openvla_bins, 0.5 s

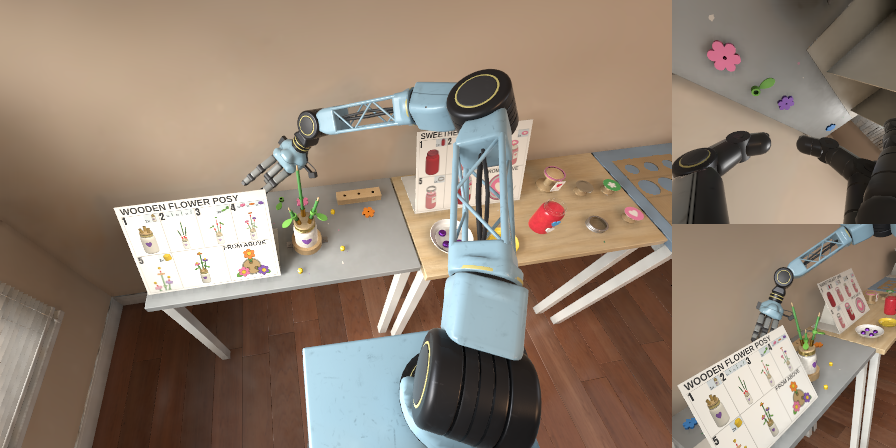R -208 -157 1131, -54 48 69, -54 43 -72, 30, tips 0 -28 158, 30 124 157, 0 25 160, -30 124 157. Base. Camera 981, 0 -58 -82

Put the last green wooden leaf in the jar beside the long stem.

126 161 197 179 128 117 51 128 128 128 128 128 128 128 128 128 128 128 128 128 128 128
